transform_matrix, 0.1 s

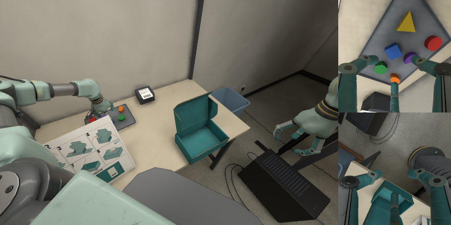R 508 -262 262, 0 0 -100, -86 51 0, 60, tips 0 -38 147, 33 19 147, -33 19 147. L 415 598 95, 14 15 -98, -58 82 4, 75, tips 0 46 146, 39 -23 147, -39 -22 146. Base. Camera 98 35 676, 62 29 -73, 42 -91 0
right matrix: -0.508 -0.861 -0.003 0.508 -0.861 0.508 -0.001 -0.262 0.002 0.002 -1.000 0.262; gripper: 0.060; thumb: 0.000 -0.038 0.147; index: 0.033 0.019 0.147; middle: -0.033 0.019 0.147
left matrix: -0.804 -0.577 0.144 0.415 -0.560 0.816 0.146 0.598 -0.201 0.037 -0.979 0.095; gripper: 0.075; thumb: 0.000 0.046 0.146; index: 0.039 -0.023 0.147; middle: -0.039 -0.022 0.146
base: 0.000 0.000 0.000

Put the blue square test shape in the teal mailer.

right matrix: -0.508 -0.861 -0.002 0.507 -0.861 0.508 0.001 -0.262 0.000 0.003 -1.000 0.262; index: 0.033 0.019 0.146
left matrix: -0.824 -0.548 0.145 0.416 -0.530 0.835 0.148 0.599 -0.202 0.046 -0.978 0.093; gripper: 0.074; thumb: 0.000 0.045 0.146; index: 0.038 -0.022 0.147; middle: -0.038 -0.022 0.146
